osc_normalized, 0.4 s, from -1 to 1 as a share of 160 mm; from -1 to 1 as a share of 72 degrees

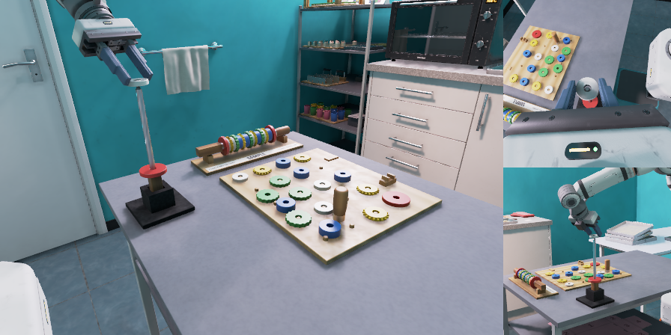R 413 321 299, 22 -67 -71, -95 -32 0, 40. Base. Camera 227 -328 389, 51 75 -42, 81 -58 -4

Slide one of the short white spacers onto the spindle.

[0.002, 0.000, -0.257, 0.000, 0.000, 0.000, 0.46, 0.000, 0.000, 0.000]
